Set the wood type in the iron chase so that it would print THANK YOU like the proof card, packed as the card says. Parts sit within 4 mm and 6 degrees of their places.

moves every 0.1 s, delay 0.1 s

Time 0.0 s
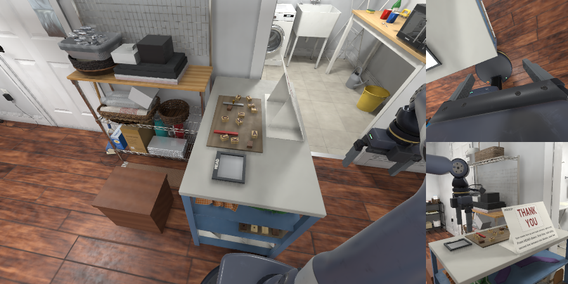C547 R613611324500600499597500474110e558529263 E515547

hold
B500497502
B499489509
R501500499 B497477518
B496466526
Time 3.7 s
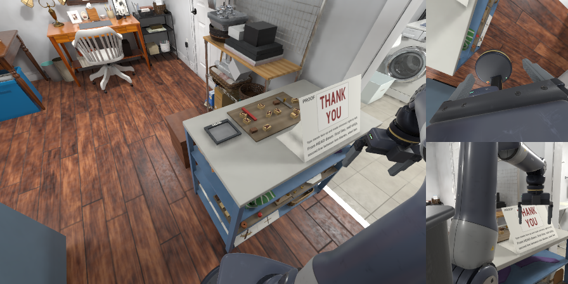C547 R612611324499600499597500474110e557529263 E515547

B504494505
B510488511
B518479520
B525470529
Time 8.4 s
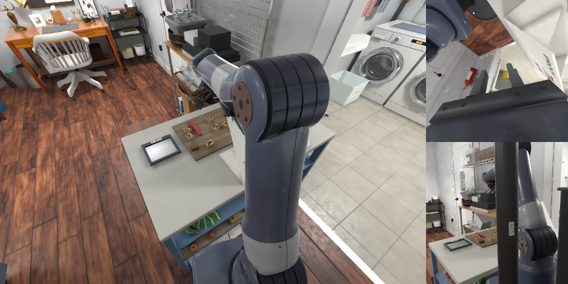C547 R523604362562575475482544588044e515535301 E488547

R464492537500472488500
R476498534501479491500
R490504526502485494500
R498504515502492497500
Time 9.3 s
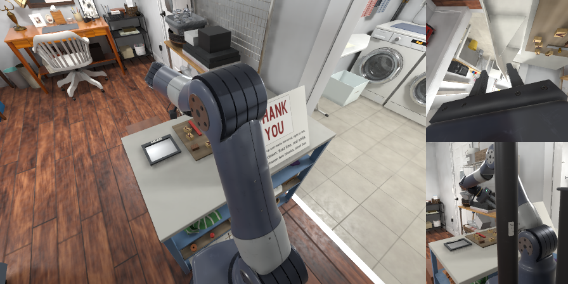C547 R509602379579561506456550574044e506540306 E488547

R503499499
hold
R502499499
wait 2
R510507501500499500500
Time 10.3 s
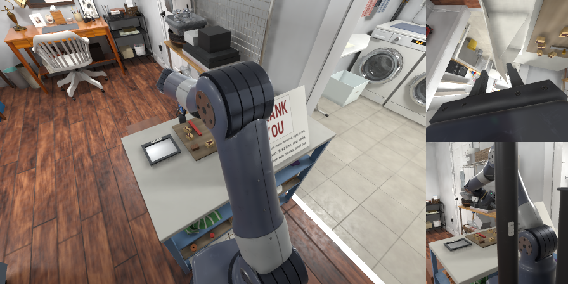C547 R518609380579561507455550574044e509540307 E488547

R518513501
R511507500
hold
hold
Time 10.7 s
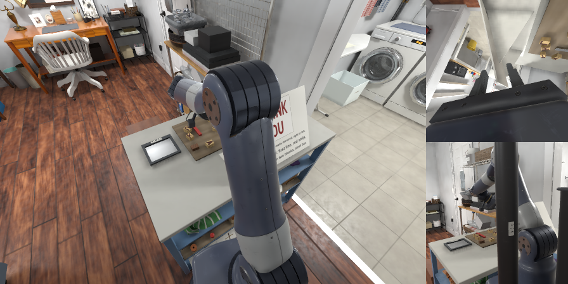C547 R523613380579561507455550574044e510540308 E488547

hold
R501500500
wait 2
R500499500
hold
R501500500
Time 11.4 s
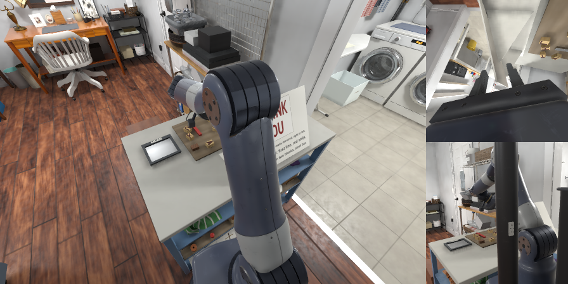C547 R523613381579561507455550574044e510540308 E488547

hold
hold
R501499499500500500460
R501499499500500500460
R501499499500500500460
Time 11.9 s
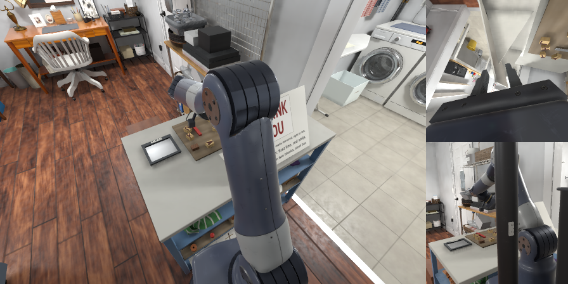C547 R523613381579561507455550574031e510540308 E488547

hold
hold
hold
hold
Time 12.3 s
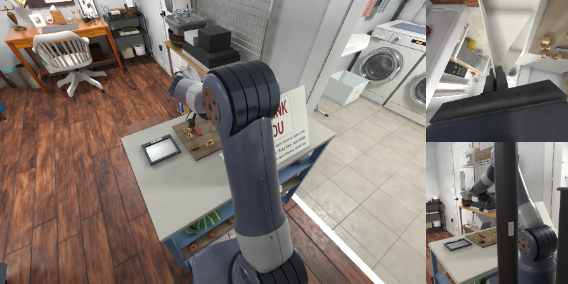C547 R523613380579561506455550574003e510540308 E488547

hold
R504500502
R511500506
R520500511
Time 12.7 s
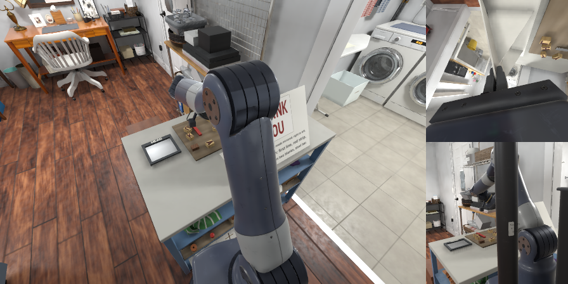C547 R525613382579561506455551574003e511540309 E488547

R528500515
R532500517
R533500518
R533500519
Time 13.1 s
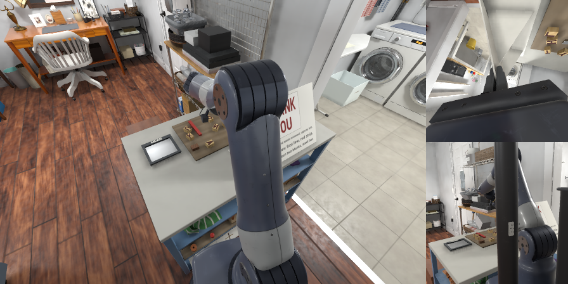C547 R538613389579561506455551574003e516541312 E488547

R533500519
R532500518
R533500519
R533500519501501501500
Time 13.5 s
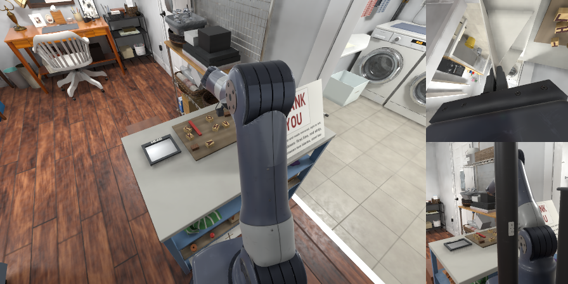C547 R552613397579561506455551574003e521543317 E488547

R533500518
R533500518
R533499519
R533499519
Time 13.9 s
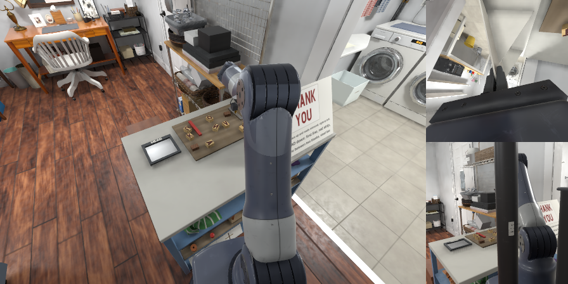C547 R566613405579561505456551574003e526547323 E488547

R533499519
R533499518
R532499518
R527499516
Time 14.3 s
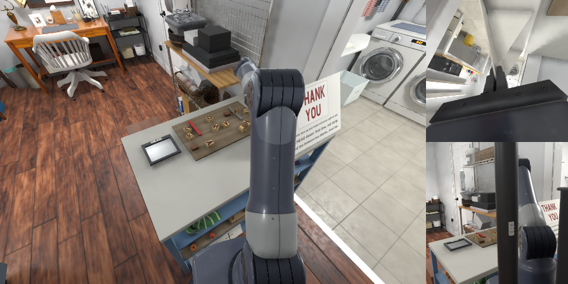C547 R580613414579561505456550574003e532552329 E488547

R522500512
R514500507
hold
R501499500
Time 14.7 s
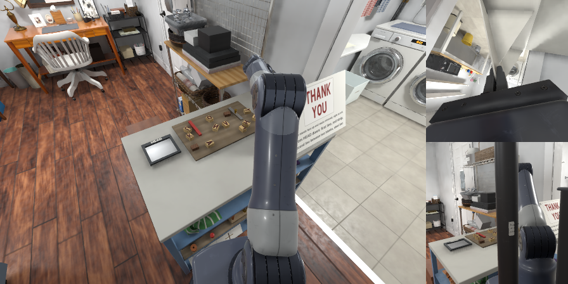C547 R587613418579561505456550574003e535556332 E488547

hold
R500499499
hold
hold
R499498498
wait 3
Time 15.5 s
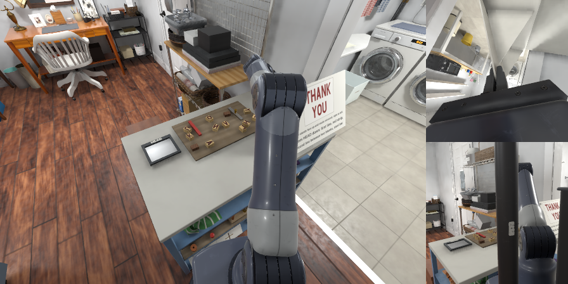C547 R586613417579561506456550574003e535555332 E488547

R499499499500500500540
R499499499500500500540
R500499499500500500536
hold
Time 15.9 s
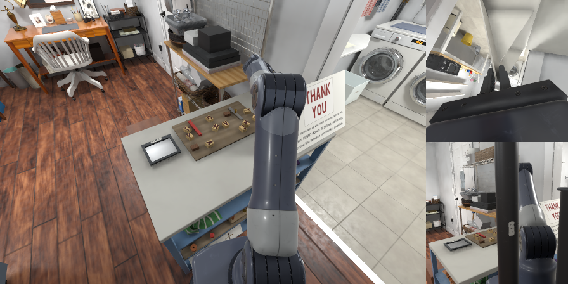C547 R586613417579561505456550574022e535555332 E488547

hold
hold
hold
hold
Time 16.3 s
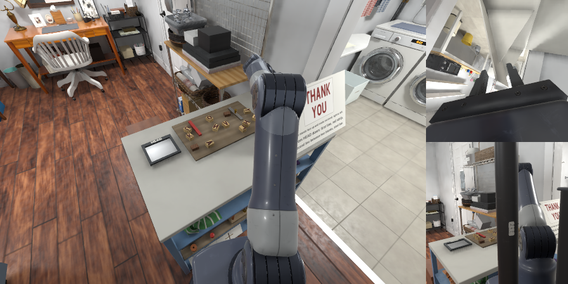C547 R586613417579561505456550574044e535555332 E488547

R498498499
R487489497500500501500
R473480496500501503500
R459479494498505511500
R451485493496510522500
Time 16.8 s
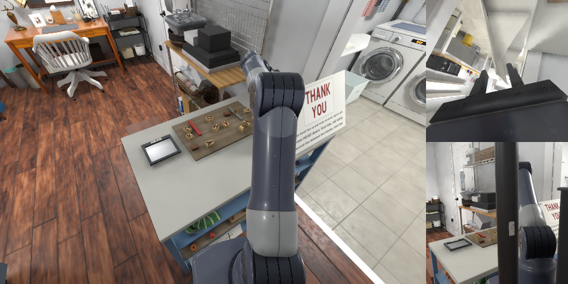C547 R578608417576564504455549575044e531554331 E488547

R453496493498515531500
R460507495502520536500
R467513500506526535500
R473516505509533533500
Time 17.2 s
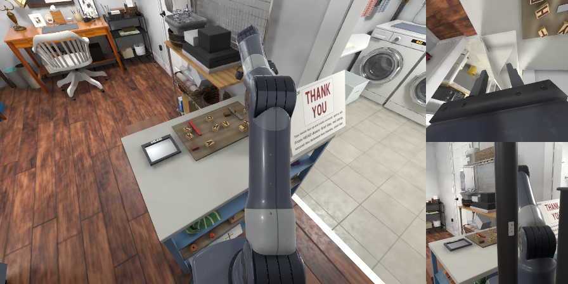C547 R559607415539592490458527586044e534561337 E488547

R480519511510540527500
R487521516511546522500
R494523521510548517500
R500525523509550513500
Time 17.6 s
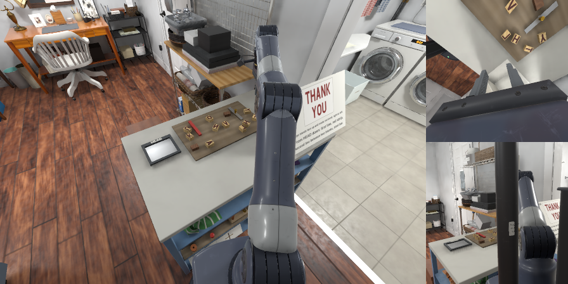C547 R551616421499600496511504599044e541565340 E488547

R504528527508551510500
R507528528508551508500
R511529529508552507500
R513528529508552505500
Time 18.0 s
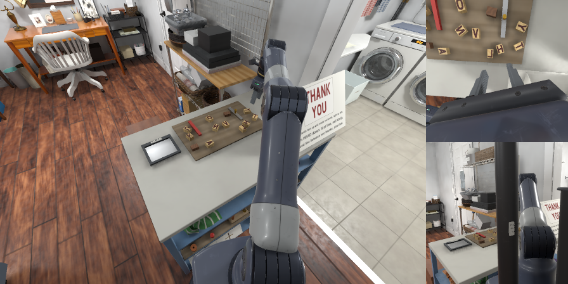C547 R552628433489598514577500564044e544568341 E488547

R513528529508551504500
R513528528509550502500
R514530527509549500500
R513530523508543499500
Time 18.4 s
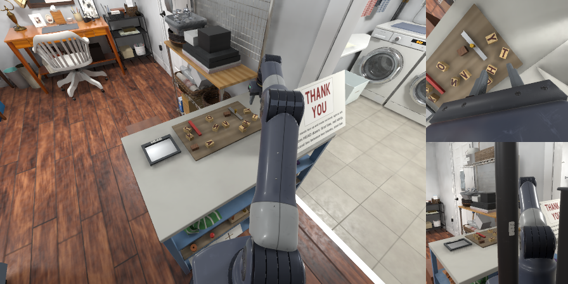C547 R558641445502595530600500493044e543575345 E488547

R509530516506531498500
R507528510504520498500
R504517504502509499500
hold
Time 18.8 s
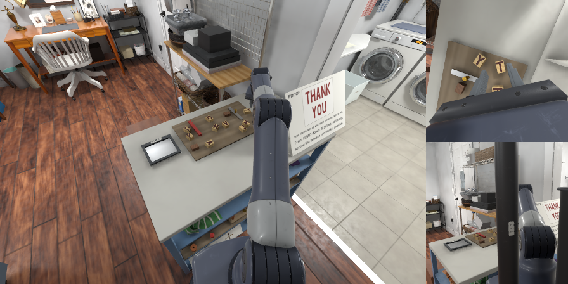C547 R562653452517593533589500454044e541583349 E488547

hold
R500508498500500500488
R501517498500501500500
R502522498
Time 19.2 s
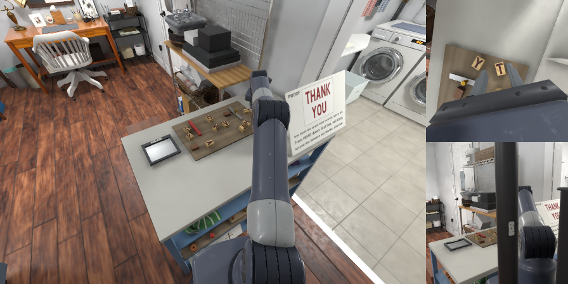C547 R562656452518593533588500453040e541584350 E488547

R502522497501501500500
R501520498
R500516499
R500509499
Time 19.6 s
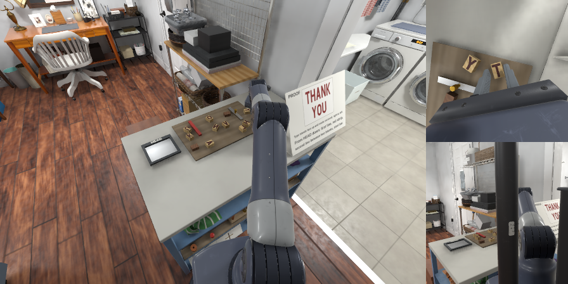C547 R562666451518593533588500452032e541587351 E488547

hold
hold
hold
R500499499500500500468
hold
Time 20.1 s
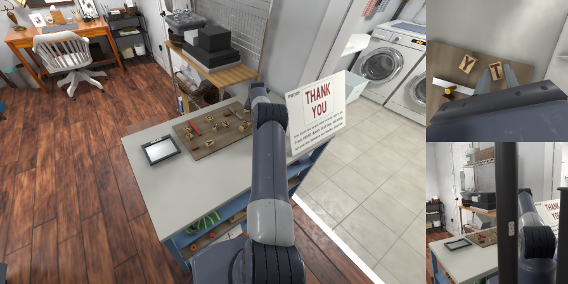C547 R562667451518593533588500452032e541587351 E488547

hold
hold
R500497499
R500483499
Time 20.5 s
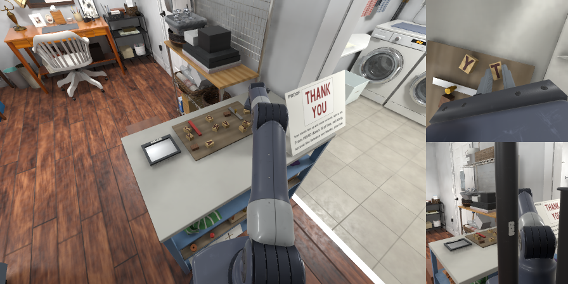C547 R562667451518593533588500452023e541587351 E488547

R496468498500499500500
R481462492500495500500
R464466486500491500500
R450477480500488500500
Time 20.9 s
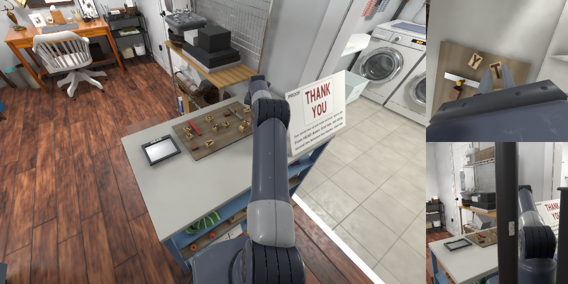C547 R557655449516592534590500456023e537576346 E488547

R441491477500485500500
R438498476500484500500
R439499476500484500500
R438500476499484500500
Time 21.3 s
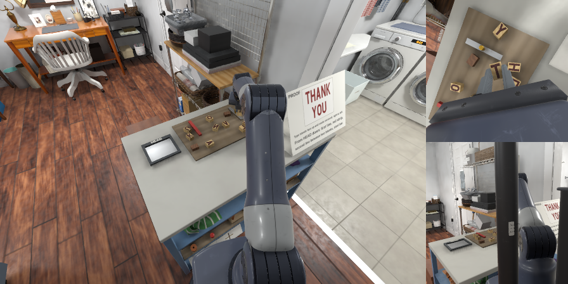C547 R532651440509592537597500477023e527563338 E488547

R437500476499484501500
R439499476500485501500
R439499475500484500500
R439499476500484500500
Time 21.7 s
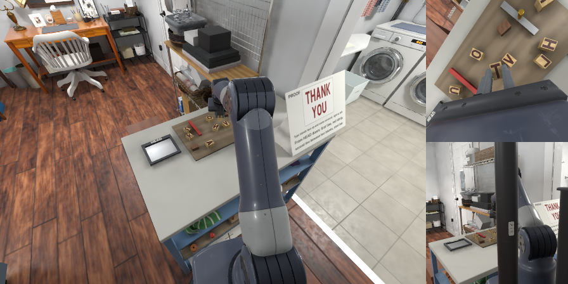C547 R504651430500592538600500501023e517557332 E488547

R439499476500484501500
R440499476500484501500
R439499476500484500500
R439499476500485500500
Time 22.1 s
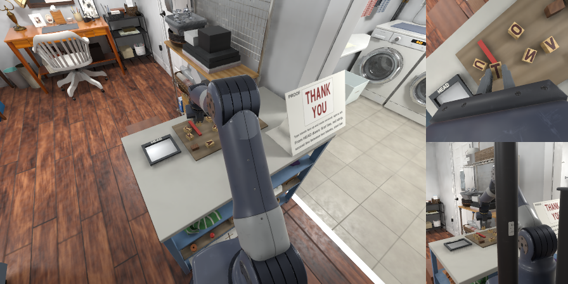C547 R477651420490592537597500525023e507556328 E488547

R440500476500485500500
R444504477500485500500
R451508479500487501500
R467515485500491501500
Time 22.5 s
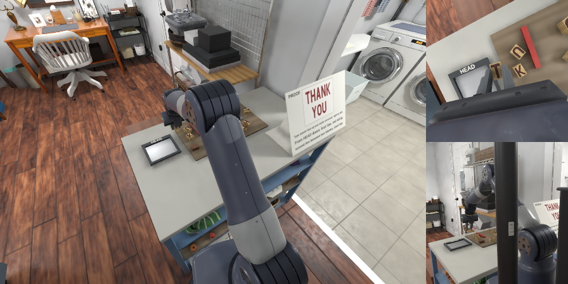C547 R451652411483593534589499546023e497558325 E488547

R482519492500495501500
R493513497
R499505499500499500500
hold
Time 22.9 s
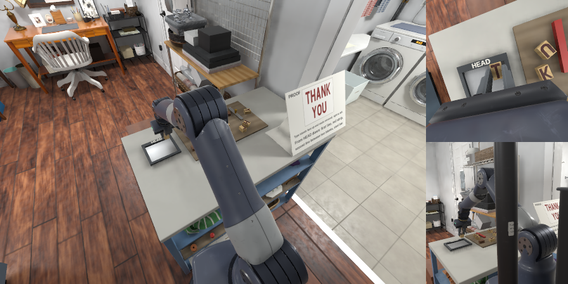C547 R444659408480592533586500552023e494561326 E488547

hold
R501498499
hold
R502498499
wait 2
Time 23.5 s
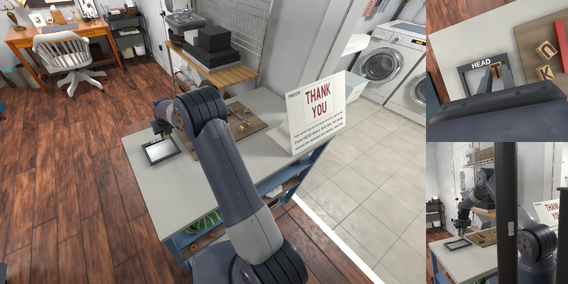C547 R444658408480593533585500552023e494561326 E488547

hold
R502499500
R503501500
R504503501500501500500
R504504501
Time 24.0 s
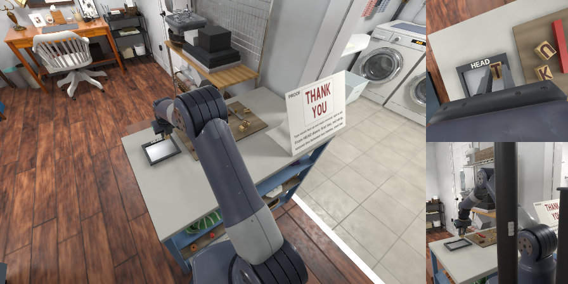C547 R445659408480593533585500552023e494561326 E488547

R503504501
R502505500
R501505499
R501504499
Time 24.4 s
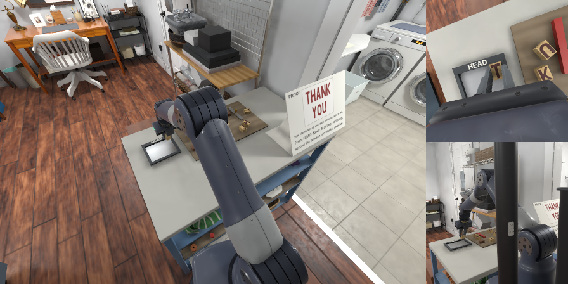C547 R445661409481593533586500551023e494562327 E488547

R501504499
R501505499
R501505499
R501504499
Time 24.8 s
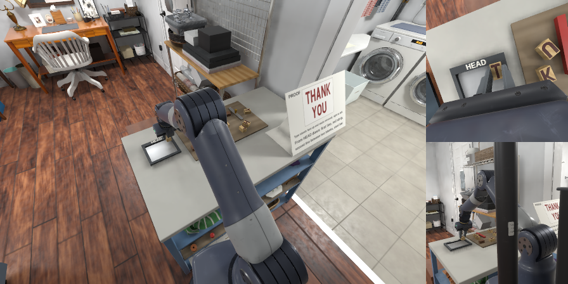C547 R445664409481593533586500551023e493563328 E488547

R501504499
R501504500
R502503501
R502501501
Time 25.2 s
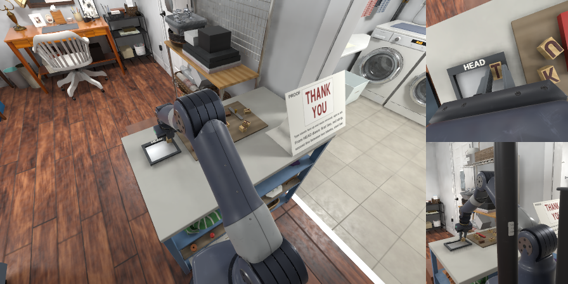C547 R445666409481593532586500551023e493564329 E488547

R501501500
R501501500
hold
hold
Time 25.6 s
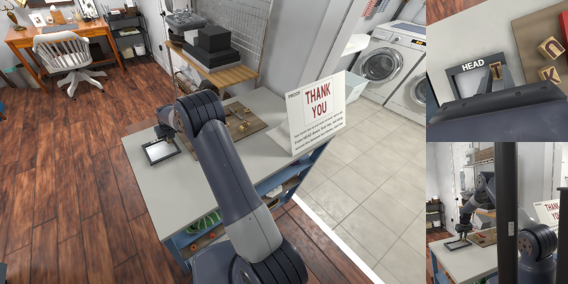C547 R446667409481593532586500552023e493565329 E488547

R501499500500500500510
R501499500500500500507
hold
hold
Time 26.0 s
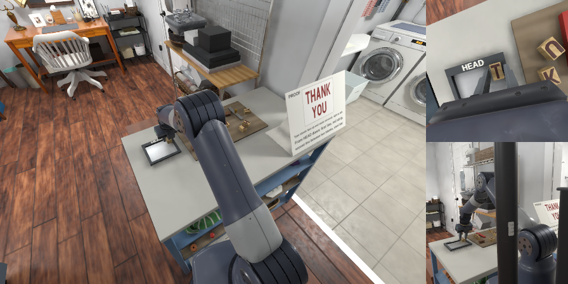C547 R446667409481593532586500552030e493565329 E488547

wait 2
R501498499
R501486499
R503472499500501500500
R517466503499505500500
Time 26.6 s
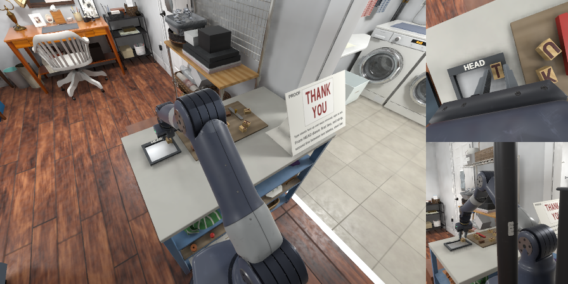C547 R446661409481593532586500551030e494562327 E488547

R535467509498511499500
R549479513497516499500
R558491516496519499500
R562499517496520499500
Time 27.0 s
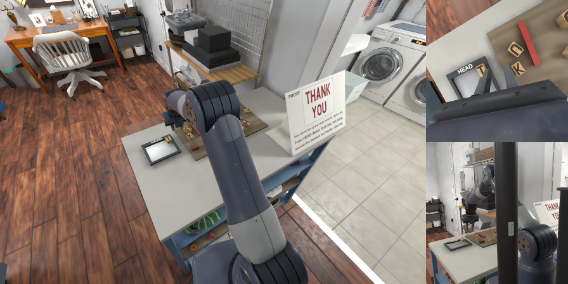C547 R465652414489594532595501531030e503557327 E488547

R561500517496520499500
R561499516496520499500
R561499516496520499500
R562500516496521499500
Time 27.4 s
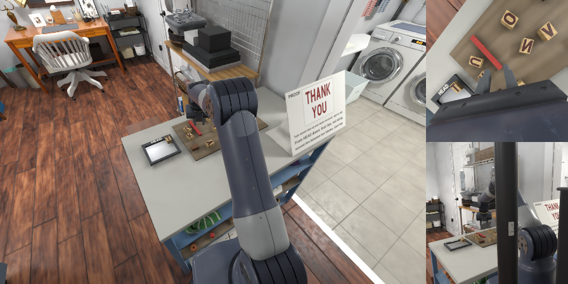C547 R492652422499596527600501501030e513558332 E488547

R560500516496520500500
R560499516496520501500
R562500516496521501500
R560500516496520501500
